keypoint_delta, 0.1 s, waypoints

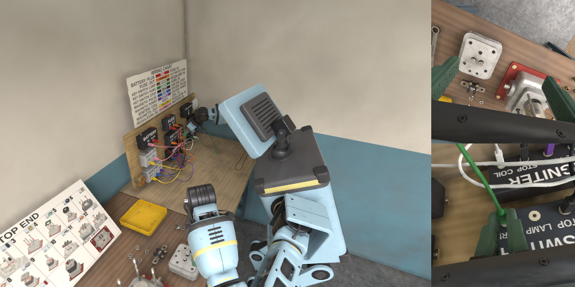R -177 709 1285, -57 79 22, -37 -1 -93, 11. L -24 642 426, 0 100 0, -19 0 -98, 110. Base. Camera 870, 2 52 85, 100 -4 0

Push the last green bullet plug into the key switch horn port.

R485503505494498492502498512 L499500500500501500502500500 B500500500
